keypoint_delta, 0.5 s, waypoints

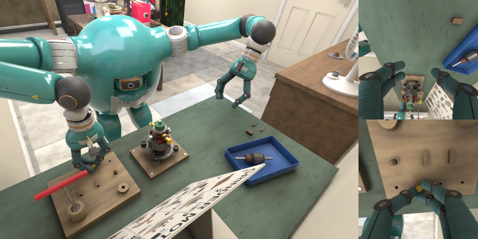R -216 487 360, -2 100 -2, -79 -3 -61, 0, tips 0 -9 144, 12 12 147, -12 2 144. L 198 395 588, -32 91 -27, 64 0 -77, 49, tips 0 34 146, 12 -33 147, -12 -33 147. Base. Camera 526, 4 65 76, 100 -7 0

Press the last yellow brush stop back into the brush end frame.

R512458511t500508497i500488495m500499499 L500500500503500497497500503t500500500i500499500m500500500 B500500500
